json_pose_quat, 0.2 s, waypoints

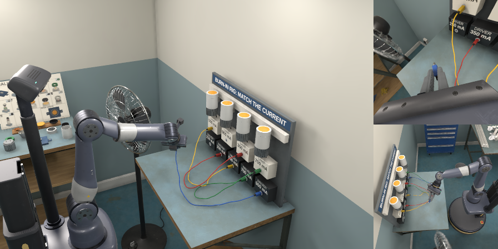R 544 126 1038, 40 58 -71, 82 -57 -1, 12. Base. Camera -15 -1159 1901, 38 80 -47, 90 -43 -1
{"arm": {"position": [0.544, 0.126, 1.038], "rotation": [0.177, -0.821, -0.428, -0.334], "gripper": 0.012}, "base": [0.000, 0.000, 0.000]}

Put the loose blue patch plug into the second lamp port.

{"arm": {"position": [0.571, 0.118, 1.039], "rotation": [0.148, -0.852, -0.363, -0.347], "gripper": 0.000}}
